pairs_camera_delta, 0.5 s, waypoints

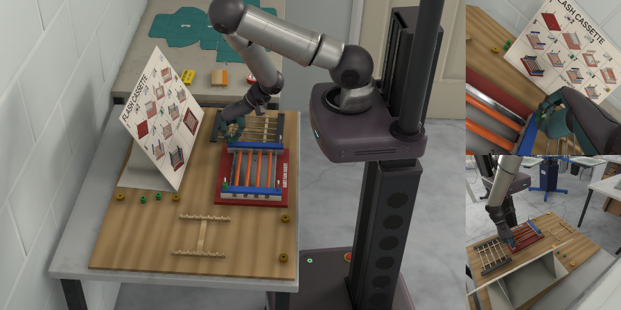R -3 -58 2072, -3 78 63, -100 -7 5, 5, tips 15 36 124, 25 55 125, 5 56 125, -10 43 56, -22 42 51. Base. Camera 1345, -1 -78 -63

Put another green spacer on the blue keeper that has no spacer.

position x=-1 y=+6 z=+5 grip=-5 thumb thumb_x=+3 thumb_y=+18 thumb_z=-6 index index_x=-3 index_y=-11 index_z=-4 middle middle_x=+0 middle_y=-8 middle_z=-4 ring ring_x=+0 ring_y=+0 ring_z=+0 little little_x=+0 little_y=+0 little_z=+0 | base forward=+0 left=+0 turn_left=+0.0
